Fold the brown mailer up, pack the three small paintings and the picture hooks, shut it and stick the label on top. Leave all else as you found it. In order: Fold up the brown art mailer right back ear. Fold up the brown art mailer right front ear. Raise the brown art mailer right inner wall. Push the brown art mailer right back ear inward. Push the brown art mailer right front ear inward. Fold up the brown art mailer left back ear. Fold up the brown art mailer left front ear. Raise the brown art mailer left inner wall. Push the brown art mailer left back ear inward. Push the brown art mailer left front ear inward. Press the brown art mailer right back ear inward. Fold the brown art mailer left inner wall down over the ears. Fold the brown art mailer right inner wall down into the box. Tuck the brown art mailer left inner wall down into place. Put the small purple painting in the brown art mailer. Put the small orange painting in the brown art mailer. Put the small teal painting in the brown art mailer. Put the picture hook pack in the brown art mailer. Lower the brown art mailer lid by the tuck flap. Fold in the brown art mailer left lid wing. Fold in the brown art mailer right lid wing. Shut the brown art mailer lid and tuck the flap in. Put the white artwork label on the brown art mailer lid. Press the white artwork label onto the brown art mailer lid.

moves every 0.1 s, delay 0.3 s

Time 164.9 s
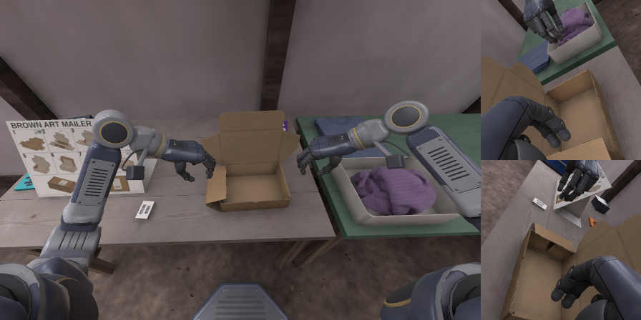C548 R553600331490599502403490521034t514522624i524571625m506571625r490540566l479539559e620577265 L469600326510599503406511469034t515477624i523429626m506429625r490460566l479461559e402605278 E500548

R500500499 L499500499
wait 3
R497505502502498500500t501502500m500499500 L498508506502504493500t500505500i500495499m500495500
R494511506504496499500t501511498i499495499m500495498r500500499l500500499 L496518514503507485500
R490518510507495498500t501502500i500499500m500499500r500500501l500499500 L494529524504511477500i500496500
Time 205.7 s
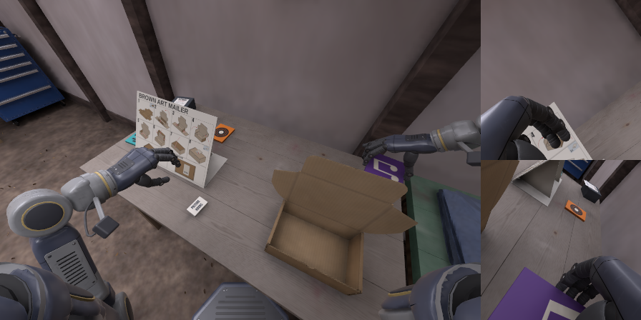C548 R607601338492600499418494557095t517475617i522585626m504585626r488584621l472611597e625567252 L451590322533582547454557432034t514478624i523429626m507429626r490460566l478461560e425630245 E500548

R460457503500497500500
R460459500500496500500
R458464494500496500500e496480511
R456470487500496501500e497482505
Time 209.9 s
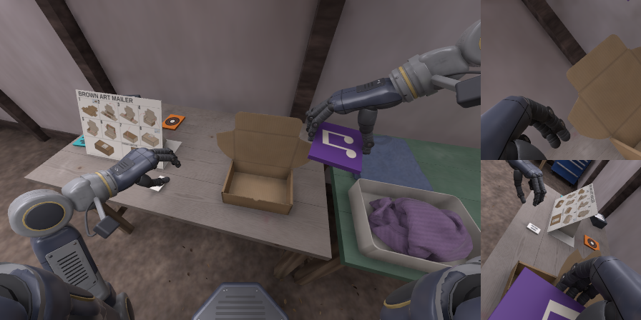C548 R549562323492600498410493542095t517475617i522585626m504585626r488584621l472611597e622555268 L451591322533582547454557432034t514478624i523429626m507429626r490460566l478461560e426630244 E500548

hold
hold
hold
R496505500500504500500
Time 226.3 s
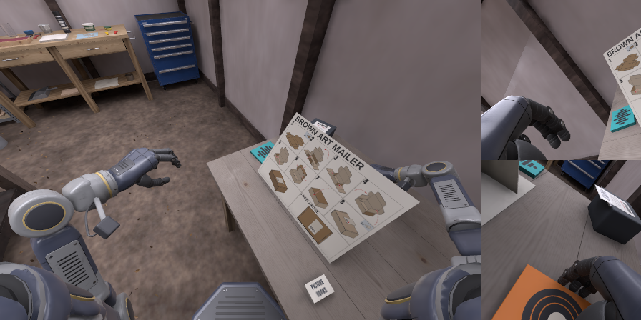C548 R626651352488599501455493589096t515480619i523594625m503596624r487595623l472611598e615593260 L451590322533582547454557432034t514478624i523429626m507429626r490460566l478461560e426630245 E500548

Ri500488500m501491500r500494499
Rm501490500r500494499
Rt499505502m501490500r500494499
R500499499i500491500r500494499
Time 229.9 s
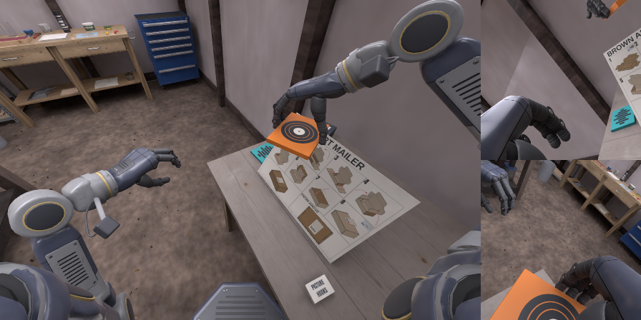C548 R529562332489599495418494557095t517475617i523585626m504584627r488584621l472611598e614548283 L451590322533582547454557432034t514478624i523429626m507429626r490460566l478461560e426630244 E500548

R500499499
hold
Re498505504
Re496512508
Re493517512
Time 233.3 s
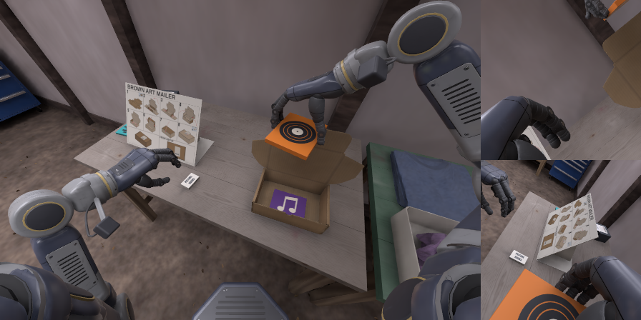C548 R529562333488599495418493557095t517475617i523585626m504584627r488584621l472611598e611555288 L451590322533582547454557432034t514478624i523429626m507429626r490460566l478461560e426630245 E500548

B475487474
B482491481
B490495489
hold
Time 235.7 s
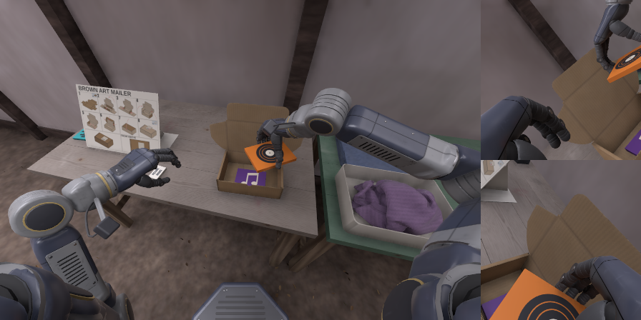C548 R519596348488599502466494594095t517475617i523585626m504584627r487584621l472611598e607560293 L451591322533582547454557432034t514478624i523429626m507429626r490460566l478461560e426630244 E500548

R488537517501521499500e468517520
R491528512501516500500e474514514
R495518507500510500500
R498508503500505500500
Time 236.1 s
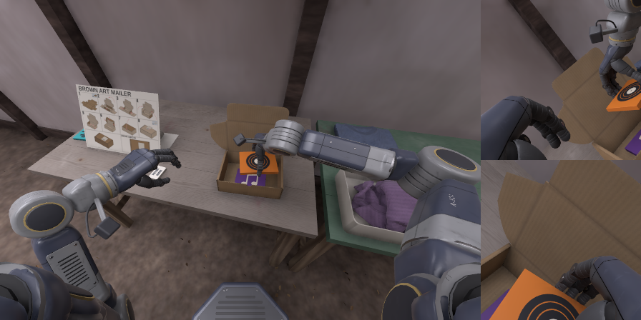C548 R513614357489599506499494600095t517475617i523585626m504584627r487584621l472611598e594568303 L451591322533582547454557432034t514478624i523429626m507429626r490460566l478461560e426630244 E500548

hold
R501499499
hold
hold
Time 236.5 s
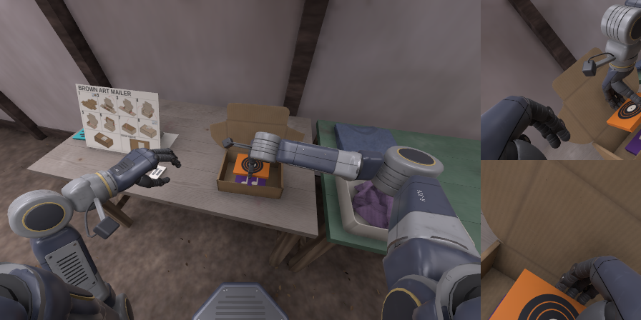C548 R510623361491599508516494599095t517475617i523585626m504584627r487584621l472611598e587572307 L451590322533582547454557432034t514478624i523429626m507429626r490460566l478461560e426630244 E500548

hold
R501499499
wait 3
R501504501
R501509504
R501517505
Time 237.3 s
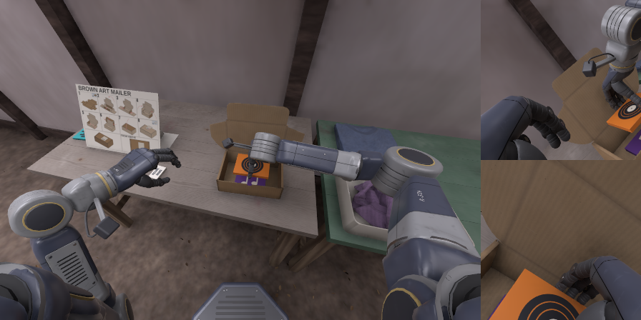C548 R511623361491599508516494599095t517475617i523585626m504584627r487584621l472611598e587572307 L451590322533582547454557432034t514478624i523429626m507429626r490460566l478461560e426630244 E500548

R500523505
R500527503e496511499
R500528501e495511499
R500528500e496513498
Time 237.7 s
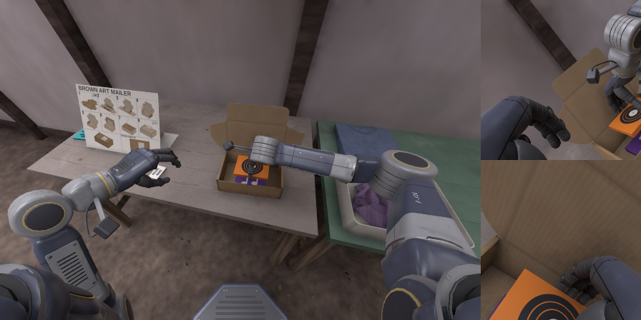C548 R511629363491599508516494599095t517475617i523585626m504584627r487584621l472611598e586574307 L451590322533582547454557432034t514478624i523429626m507429626r490460566l478461560e426630244 E500548

R500525499e497513497
R500519499e497510498
R500514499
R501509499
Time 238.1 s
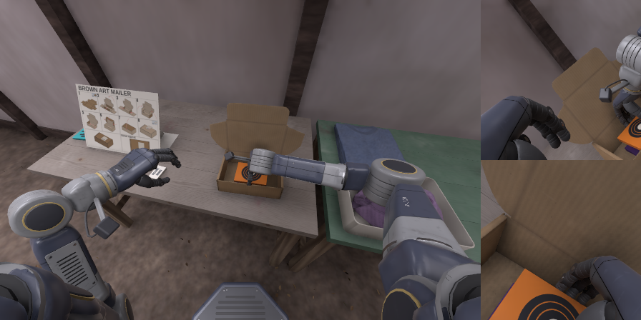C548 R511640364491599508516494599095t517475617i523585626m504584627r487584621l472611598e585580306 L451590322533582547454557432034t514478624i523429626m507429626r490460566l478461560e426630244 E500548

R500504499
R500501499
hold
hold
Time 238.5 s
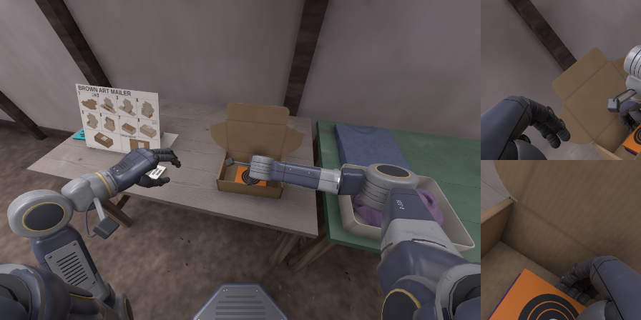C548 R511647364491599508516494599095t517474617i523585626m504584627r487584621l472611598e584583305 L451590322533582547454557432034t514478624i523429626m507429626r490460566l478461560e426630244 E500548

Lt501502501i501497500m500499500
Lt500515502i501481499m500490500r499500506l501500501
Lt499534498i500464494m499475498r498491529l501501514
Lt499546489i498450484m498452489r496456548l497480540
Lt500543482i497463485m498455485r496417534l492438539
Lt501528483m498470487r497425513l489416510
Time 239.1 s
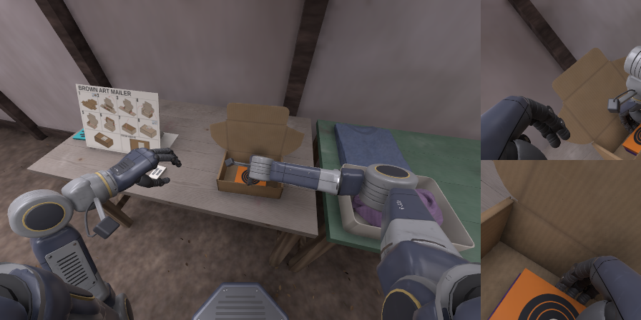C548 R511647364491599508516493598095t517474617i523585626m504584627r487584621l472611598e584584305 L451590322533582547454557432041t515481625i524424626m507426626r490460567l479461560e426630244 E500548

Lt501513490i499490493m499487492r501450491l491434487
Lm499493495r502482492l498469480
Lt501502498r502491495l501491490
Rt499503501i500496500m500496500r500501500 L500501498499502502500t500493507i500509508m500508508r501507507l504510509
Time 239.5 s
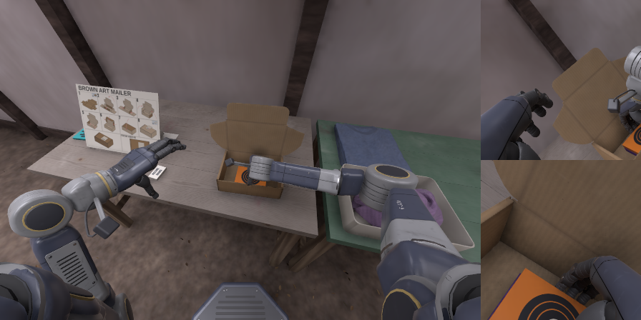C548 R511647364491599508516493598095t517474617i523585626m504584627r487584621l472611598e584584305 L451590322533582547454557432096t513529613i522376611m505377613r486389614l472407605e426630244 E500548

R501501498t500499500i500499500m500499500r500499500 L500505496496505504500t500488509i500512510m500511510r500511509
R500501497t501498499i500502500m500502500r500501500l500502499 L501511495492510508500t500489508i500513510m500512509r500512509l502510509
R500501496t500497498i500503500m500503500r500502500l500503498 L501517492488516513500t500491505m500507504r500505504l500502502
R499500496t500497497i500504500m500504500r500504500l501502498 L501520490486519516500i500506504m500506504r500504503
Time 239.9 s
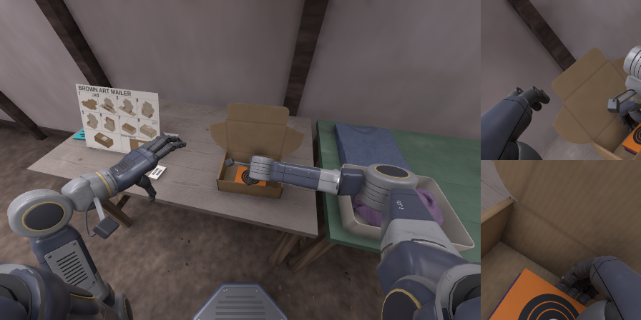C548 R511647364491599508516493598096t517474617i523585626m504585627r487585621l472611598e584584305 L451591322532583546452556433096t515535608i521371608m504371610r488372607l470379588e425629245 E500548

R500499496t500494495i500511500m500511499r500509500l500506494 L501521490485520516500t500496502r500503502
R500497496t497497497i499518497m500518499r500517500l500502499 L502519491487518514500t500498502i500501500m500501500r500503502
R500494496t496498498i499518496m500519497r500518499l499498502 L502513493491513510500t500499500i500505502m500503501
R500487496t496500499m500514497l499495505 L501507495495507506500t500504497i500501500m500501500e488489506
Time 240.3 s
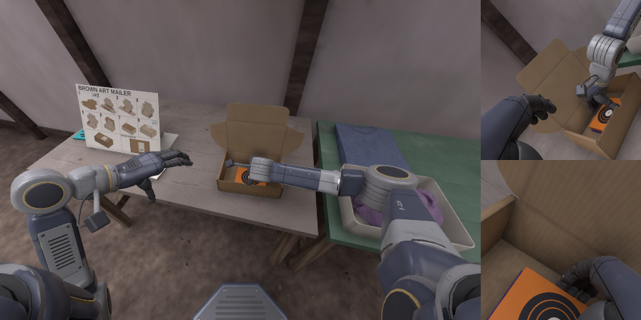C548 R511647363491599508516494599096t518471615i523588626m504588627r488587621l472613596e584584305 L451598318525594525430535438096t515522617i521384619m504384620r488383616l472390598e412623250 E500548

R500479497t499507504i499506498r500508498l500496504 Lt500499500i500499500m500499500
R500472499t501511506i499502499r500505499l500496503e503485504 L500500498t500490503i500503501m500502500
R501466499t501510506e503482505 L501500499500500500500t500480506i499509503m500505501
R504463496500498500500t500507504e508480502 Lt500502499i500499500m500500501
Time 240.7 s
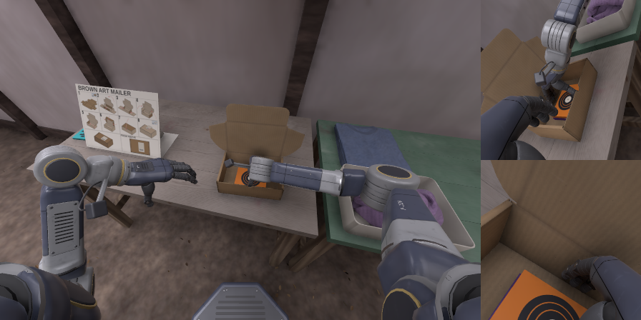C548 R510645361491599508516494599096t514470613i522608623m504608624r488606620l472612596e585583304 L451605315512599507415514450096t515521618i521389621m504387621r488386618l472389598e403617256 E500548

R508461491500494500500t500505503i500498501m500499500e515479497 Lt500503499i500499500m500500501
R516460482501488499500t500508502i500492503m500495501e529479487 Lt500510497i500494498m500497499
R527462472502481499500t500498499i500501500m501500500e545479472 Lt500504499
R535465466502476499500t501500500i500502499m500501500e554478458
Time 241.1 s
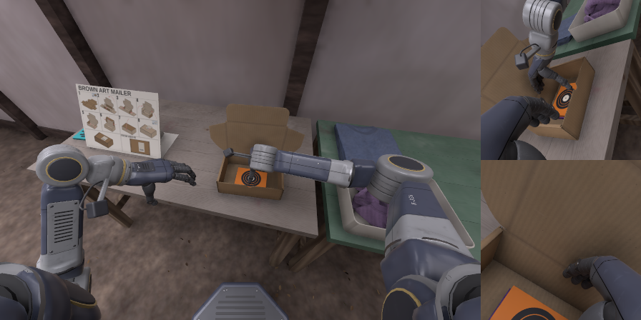C548 R511631361491599508515494599096t515481619i521610622m504610623r487611619l472609599e587576306 L451605315512599507415514450096t515509622i521393622m504390622r488386618l472389598e403617256 E500548

R539468463502473499500t500498500e557479444 Lm500499500
R540470462502471500500e551478434
R539470462502471500500e542479429
R538470463502472499500e531485430 Le501499500
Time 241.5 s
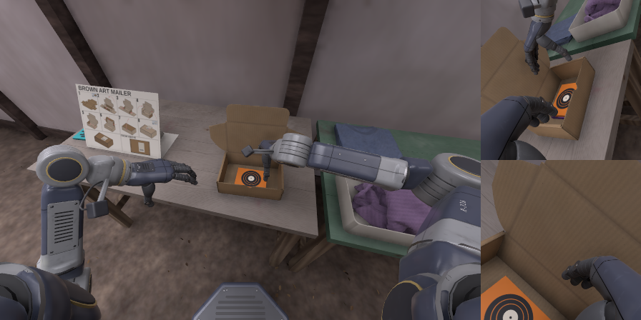C548 R521615350490599508489491599096t515483620i521608623m504609624r487611619l472609599e605566295 L451605315512599507415514450096t515519619i521388620m504387621r488386618l472389598e403617256 E500548

R537471465502473499500e521498435
R537471466502473499500
R538470464502472500500
R539469463502471500500
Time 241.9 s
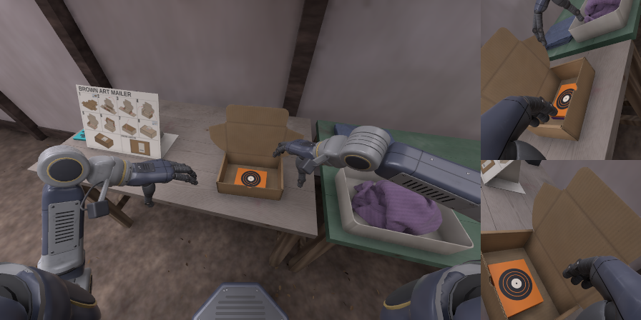C548 R538602334489599507449488585096t515484621i521609622m504610624r487611619l472609599e623558265 L451605315512599507415514450096t515519619i521387620m504386621r488386618l472389598e403617256 E500548

R538470464502472500500
R534473468501475500500
R525480476501481500500
R516487485500488500500e500498498
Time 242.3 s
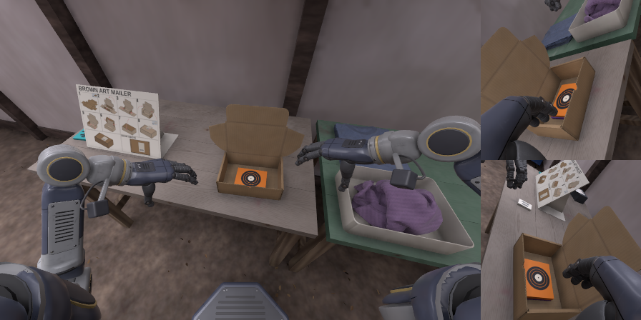C548 R555589319488599506419487557096t515484621i521609622m504610624r487611619l472609599e626565243 L451605315512599507415514450096t515519619i521387620m504386621r488386618l472389598e403617257 E500548

R508494493499494499500e501496500
Re501497501
R499499499500500500500
hold
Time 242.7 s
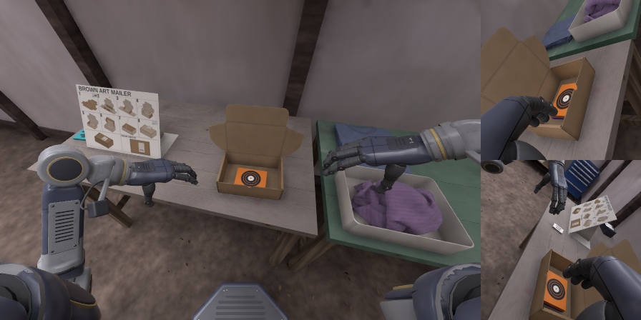C548 R566580308486599505406486531096t515484621i521609622m504610624r487611619l472609599e626567238 L451605315512599507415514450096t515519619i521387620m504386621r488386618l472389598e403617257 E500548

R500500499
B502504500
B505509500
B508515501
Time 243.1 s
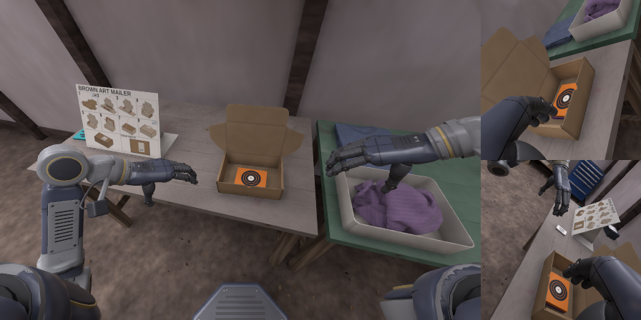C548 R566580308487599504406486530096t515484621i521609622m504610624r487611619l472609599e626566238 L451605315512599507415514450096t515519619i521387620m504386621r488386618l472389598e403617257 E500548

B510520501
B513526501
B516531501
B518536502
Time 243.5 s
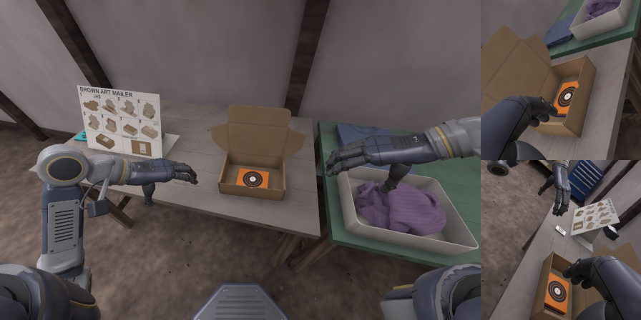C548 R566580308486599504406486530096t515484621i521609622m504610624r487611619l472609599e625567239 L451605315512599507415513450096t515519619i521387620m504386621r488386618l472389598e402617257 E500548

B520540502
B522544502
B524548501
B526552502
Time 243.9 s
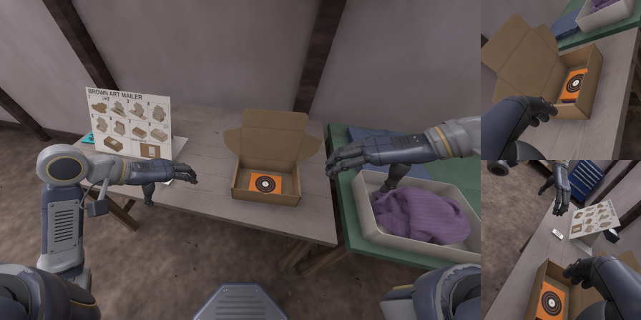C548 R566580308487599504406486530096t515484621i521609622m504610624r487611619l472609599e626567239 L451605315512599507415514450096t515519619i521387620m504386621r488386618l472389598e402617257 E500548

B528555502
B530558502
B531560502
B531562503
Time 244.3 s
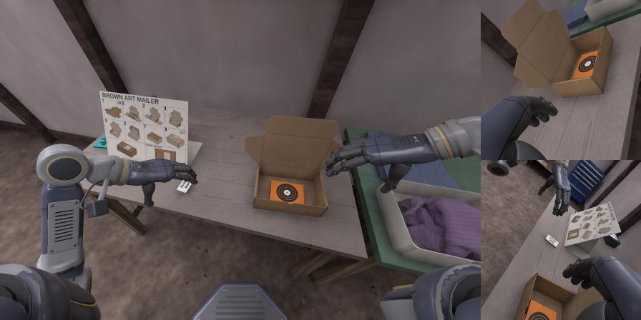C548 R566580308487599504406486530096t515484621i521609622m504610624r487611619l472609599e623567240 L451605315512599507415514450096t515519619i521387620m504386621r488386618l472389598e399617258 E500548

B532564503
B533565503
B533565502
B533565502
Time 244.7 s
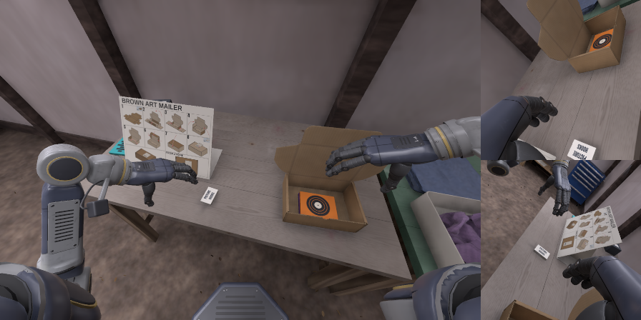C548 R566580308487599504406486530096t515484621i521609622m504610624r487611619l472609599e626567238 L451605315512599507415514450096t515519619i521387620m504386621r488386618l472389598e403617257 E500548

B533564503
B532563503
B531562502
B530560502
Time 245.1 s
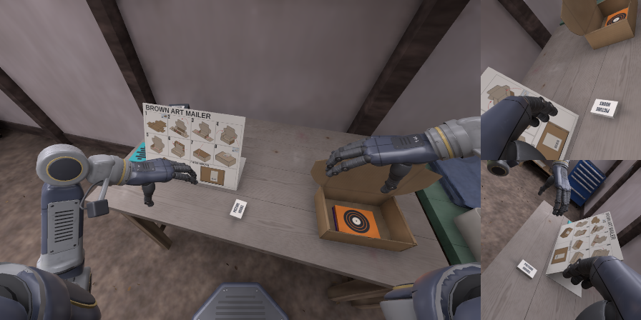C548 R567580308487599504406486530096t515484621i521609622m504610624r487611619l472609599e626567238 L451605315512599507415514450096t515519619i521387620m504386621r488386618l472389598e403617257 E500548

B529558503
B528555503
B526552502
B524548501
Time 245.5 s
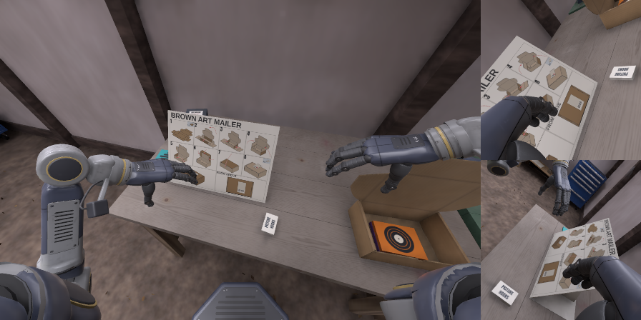C548 R567580308487599504406486530096t515484621i521609622m504610624r487611619l472609599e626567238 L451605315512599507415514450096t515519619i521387620m504386621r488386618l472389598e403617257 E500548

B522544501
B520539502
B518534502
B515530501
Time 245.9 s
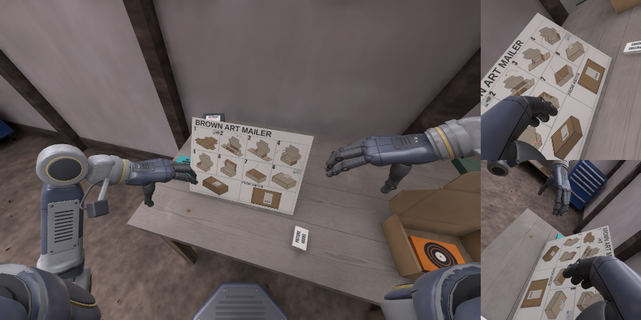C548 R567580308487599504406486530096t515484621i521609622m504610624r487611619l472609599e627567238 L451605315512599507415514450096t515519619i521387620m504386621r488386618l472389598e403617256 E500548

B513525501
B510519501
B507514501
B504509500
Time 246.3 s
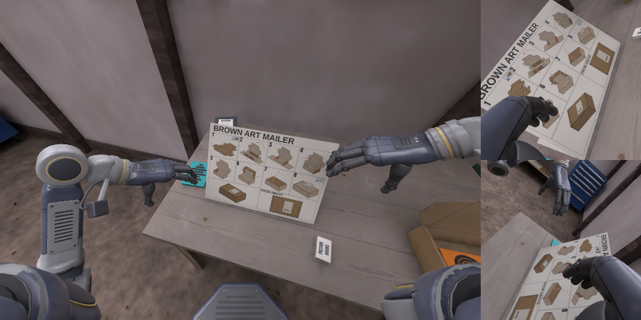C548 R567580308487599504406486530096t515484621i521609622m504610624r487611619l472609599e627567238 L451605315512599507415514450096t515519619i521387620m504386621r488386618l472389598e403617256 E500548

hold
hold
hold
hold
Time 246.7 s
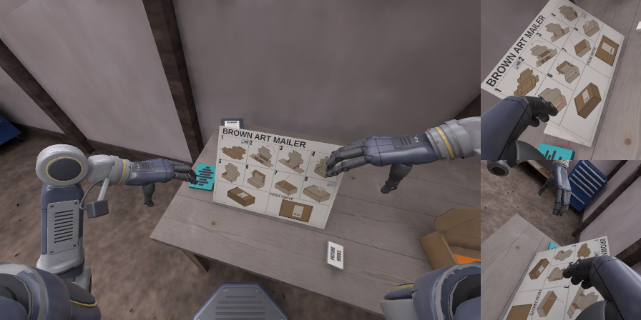C548 R567580308487599504406486530096t515484621i521609622m504610624r487611619l472609599e627567238 L451605315512599507415514450096t515519619i521387620m504386621r488386618l472389598e403617256 E500548

hold
hold
R499499499
hold
